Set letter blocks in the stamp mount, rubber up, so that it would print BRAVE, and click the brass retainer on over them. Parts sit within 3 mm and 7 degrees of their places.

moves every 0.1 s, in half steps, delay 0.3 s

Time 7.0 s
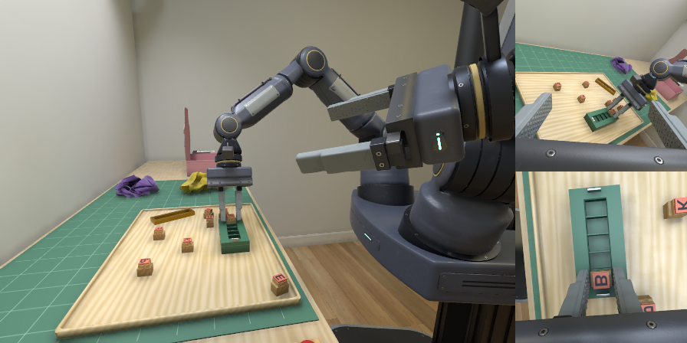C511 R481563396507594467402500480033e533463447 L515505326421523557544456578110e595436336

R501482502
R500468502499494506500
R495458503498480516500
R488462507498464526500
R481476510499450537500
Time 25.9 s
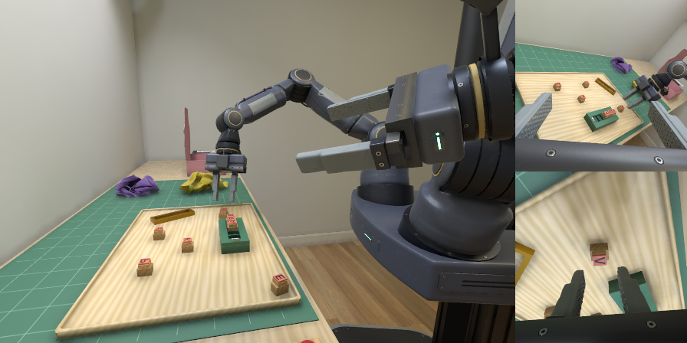C511 R473558418495594465599500485037e532471483 L515505326421523557544456578110e595436336

R500512500
R502524500
R502536500
R502538500
R502530500
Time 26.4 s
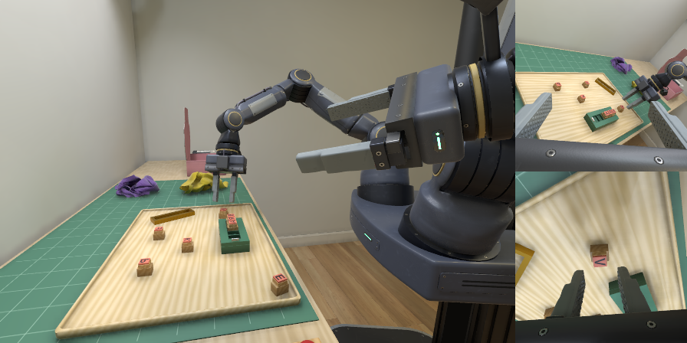C511 R473559418495594465599500485037e532472483 L516505326421523557544456578110e595436336

R502516500500502500477
R502508500
hold
hold
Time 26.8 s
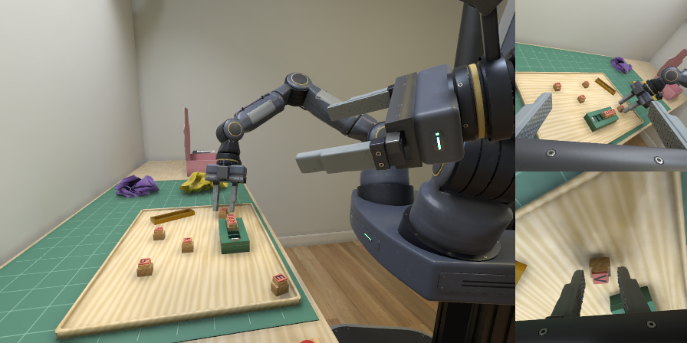C511 R473566418495594465599500485037e530475482 L515505326421523557544456578110e595436336

hold
hold
hold
hold
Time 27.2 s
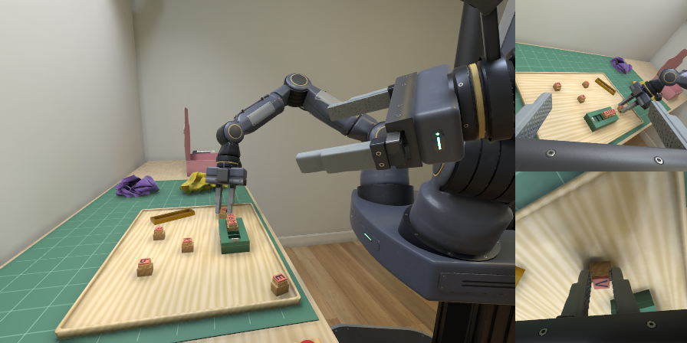C511 R473567418495594465599500484023e529475482 L515505326421523557544456578110e595436336

R502488500
R502472500
R501448496500508502500
R501432488500522502500
R506440477500544500500
R506456468500564500500
